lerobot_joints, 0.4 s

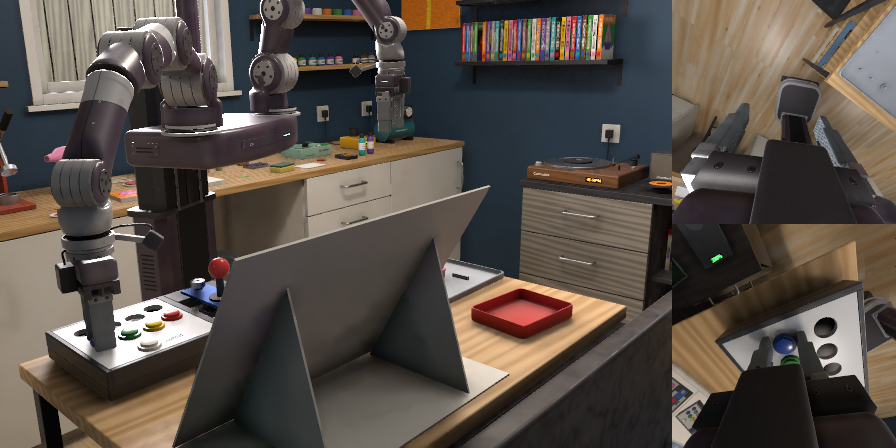R joints 72 63 23 46 0 47 52, 226 -689 878, 0 -1 -100, -83 56 -1, 37. L joints 0 12 11 120 0 37 0, 379 190 1087, 0 0 -100, 0 -100 0, 94. Torso joints 794. Base. Camera 886 -1358 1263, -38 89 -25, 92 39 -3
{"right_j1.pos": 71.7, "right_j2.pos": 63.5, "right_j3.pos": 23.4, "right_j4.pos": 46.1, "right_j5.pos": 0.2, "right_j6.pos": 46.5, "right_j7.pos": 52.1, "right_grip.pos": 39, "left_j1.pos": 0.3, "left_j2.pos": 12.1, "left_j3.pos": 11.0, "left_j4.pos": 119.7, "left_j5.pos": -0.1, "left_j6.pos": 37.3, "left_j7.pos": -0.2, "left_grip.pos": 100, "t1.pos": 794.1, "forward.pos": 0.0, "left.pos": 0.0, "turn_left.pos": 0.0}

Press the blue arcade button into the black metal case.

{"right_j1.pos": 71.8, "right_j2.pos": 63.3, "right_j3.pos": 23.3, "right_j4.pos": 46.2, "right_j5.pos": 0.1, "right_j6.pos": 46.8, "right_j7.pos": 52.1, "right_grip.pos": 50, "left_j1.pos": 0.4, "left_j2.pos": 12.1, "left_j3.pos": 11.0, "left_j4.pos": 119.7, "left_j5.pos": 0.0, "left_j6.pos": 37.3, "left_j7.pos": -0.4, "left_grip.pos": 100, "t1.pos": 794.2, "forward.pos": 0.0, "left.pos": 0.0, "turn_left.pos": 0.0}
